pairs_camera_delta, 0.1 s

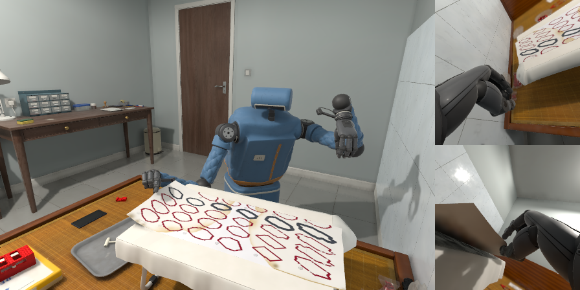R -237 177 904, 22 59 -78, 2 -80 -60, 6, tips 17 30 123, 25 61 125, 6 44 75, -13 41 67. L 496 33 968, -1 96 28, 9 -28 96, 15, tips 17 -31 123, 25 -62 124, 6 -63 124, -14 -63 121. Camera 732, 1 -96 -28

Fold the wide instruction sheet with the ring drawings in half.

R: position x=+11 y=-12 z=-8 rotation rx=+0.0 ry=+3.8 rz=+1.1 grip=-6 thumb thumb_x=+0 thumb_y=+3 thumb_z=+0 index index_x=+0 index_y=-5 index_z=+0 middle middle_x=+0 middle_y=+0 middle_z=+0 ring ring_x=+0 ring_y=+0 ring_z=+0 | L: position x=+0 y=+0 z=+0 grip=+1 thumb thumb_x=+0 thumb_y=+0 thumb_z=+0 index index_x=+0 index_y=+0 index_z=+0 middle middle_x=+0 middle_y=-1 middle_z=+0 ring ring_x=+0 ring_y=-1 ring_z=+0
